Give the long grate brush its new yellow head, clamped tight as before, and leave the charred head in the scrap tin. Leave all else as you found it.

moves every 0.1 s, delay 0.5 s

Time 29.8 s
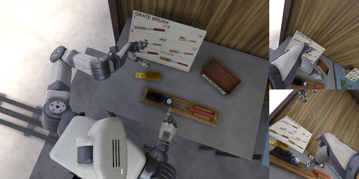C576 R551789285525557578518418555071t515488623i515605624m506543574r490540566l479539559e547761155 L518715341594535496506473404096t515512623i521394624m504394625r487393622l472396602e420744348

R506507518489520522500t500509500i500495500e483532541
R506507518487522522500t500508500i500495500
R504507518487522520500t500508500e471532559
R503507518487523518500t500499499e483529565
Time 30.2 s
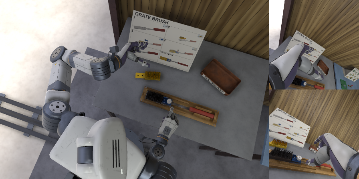C576 R552791289523569568544430556045t515504625i515584626m506543574r490540566l479539559e540767159 L518715341594535496506473404096t515512623i521394624m504394625r487393622l472396602e420744348

R504507518486524517500t501516497i502481496m500500499r500500498l500500499e499524571
R507507518486526515500t500505500i500499500m500500501r499500500l500499500e510518576
R508507519485527514500t501519496i502485495m500500499r500500499l500500499e511511577
R507507518485527512500t499497501i499509501m500500501r500500501l500500501e500504575
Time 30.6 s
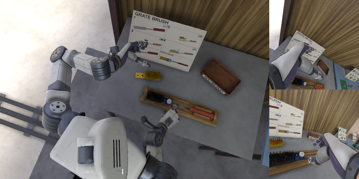C576 R555794296516585550577457547030t515514625i515575626m506543574r490540566l479539559e532780175 L519715341594535496506473404096t515512623i521394624m504394625r487393622l472396602e420744348

R505508518485526510500e498498569
R504513515486523508500t499491502e505495556
R505516513488519506500e502493543
R505519508491514504500e497495526
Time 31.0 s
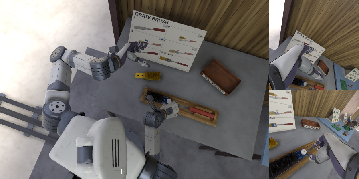C576 R556797302509595529596484522015t516524624i516566625m506543574r490540566l479539559e529789202 L518715341594535496506473404096t515512623i521394624m504394625r487393622l472396602e420744348

R502520505495508502500e498497513
R501519502497504500500e506500503
R501517501e511500498
R501515500500501500500e511500496
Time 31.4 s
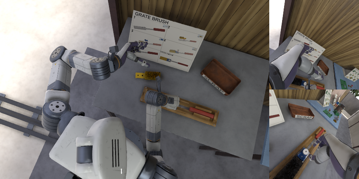C576 R558802308502600507599499490021t515522625i515572625m506543574r490540566l479539560e530790230 L518715341594535496506473404096t515512623i521394624m504394625r487393622l472396602e420744348

R500513500e508500496
R500508500
R500503500
hold
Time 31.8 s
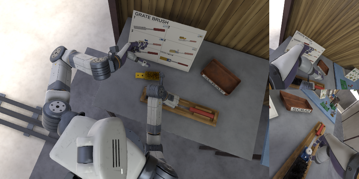C576 R559810310500600500598500479022t515521625i515572625m506543574r490540566l479539560e530788237 L518715341594535496506473404096t515512623i521394624m504394625r487393622l472396602e420744348

hold
R500500500
hold
hold
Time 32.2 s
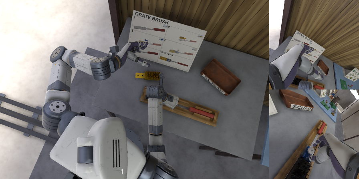C576 R559814310500600500598500478022t515521625i515572625m506543574r490540566l479539560e534788235 L518715341594535496506473404096t515512623i521394624m504394625r487393622l472396602e420744348

R500501501t501507500i500496500
R500503501
Rt500507500i500496500
R500501500499498500500t500505500i500496500
R500500500499487500500t500500499i500496500
R501500500500473500500i500498500
R501501499500457500500t500506498i500496499m500500499r500500499l500500499e535502463
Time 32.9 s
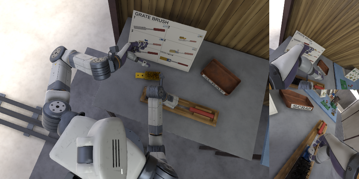C576 R559815310500600500598500478018t515524625i515571625m506543574r490540566l479539560e534788235 L518715341594535496506473404096t515512623i521394624m504394625r487393622l472396602e419744348

R501500499500446500500t501511498i501491498m500500497r500500497l500500497
R500500499500440500500t501516496i502487496l501500497
R500500500501439501500m500500497r500500497e563481457
R501501500501439501500t499509498i501492498m500500497r500500497l501501498
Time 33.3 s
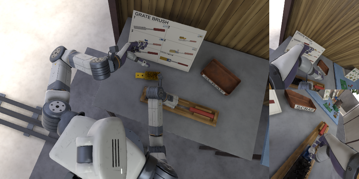C576 R559815311500600499599500490013t515527624i515567626m506543574r490540566l479539560e535789234 L518715341594535496506472404096t515512623i521394624m504394625r487393622l472396602e419744348

R501501500500439501500t499506499i500495499m500500497r500500497l500500498
R500501500500438501500m500500497r500501498l500500498
R500501500500439501500m500501498l500500499
R501501500500443502500
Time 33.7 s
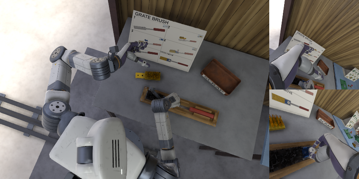C576 R559815311501600499579500561009t517530624i516565625m506543572r490540564l479539557e552788218 L518715341594535496506473404096t515512623i521394624m504394625r487393622l472396602e420744348

R501501500500447502500
R500501501500448502500e535461528
R501501501500447501500e527466535
R502501501500446501500
